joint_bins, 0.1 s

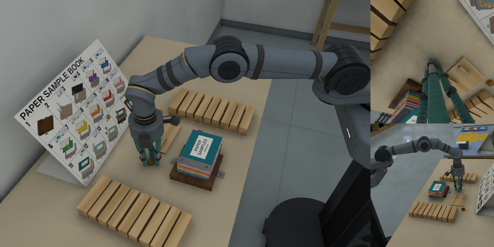R joints -13 6 76 47 -19 67 -78, 711 102 18, 0 0 -100, 92 -38 0, 29. Torso joints 845. Base. Camera 514 709 832, 9 -69 -72, -99 -13 0

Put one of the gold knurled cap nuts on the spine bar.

128 128 128 128 128 128 128 1 128 128 128 128
